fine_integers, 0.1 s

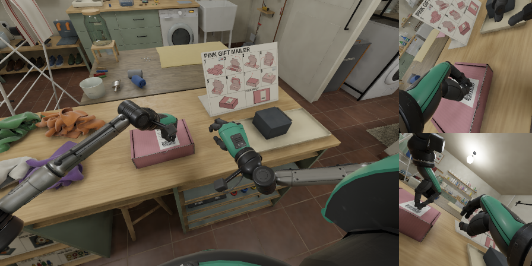R 428 -200 161, 76 7 -65, 64 6 76, 15, tips 15 32 124, 24 62 125, 6 62 125, -10 40 66, -21 39 59. L 516 -61 93, 0 -1 -100, -69 73 -1, 0, tips 13 -41 122, 24 -48 125, 5 -50 125, -10 -42 60, -22 -40 55. Base. Head -19 46. Camera 88 -25 572, 64 -23 -73, -32 -95 1
42787,-20037,16067,16399,17898,8299,1465,1516,3212,12410,2375,6177,12524,641,6176,12534,-989,4024,6607,-2125,3928,5919,51580,-6072,9287,11612,-29182,103,0,1294,-4148,12215,2386,-4826,12506,489,-5031,12539,-980,-4154,6027,-2177,-4023,5469,0,0,0,-3284,7980

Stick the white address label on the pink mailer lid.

42748,-20102,16058,16402,17895,8307,1517,1501,3158,12406,2364,6195,12496,665,6098,12518,-992,4025,6622,-2100,3930,5921,51500,-7481,8210,11627,-29190,83,0,1230,-4265,12176,2360,-4749,12516,495,-4918,12484,-990,-4144,5951,-2147,-4027,5477,-5,-4,0,-3271,7980
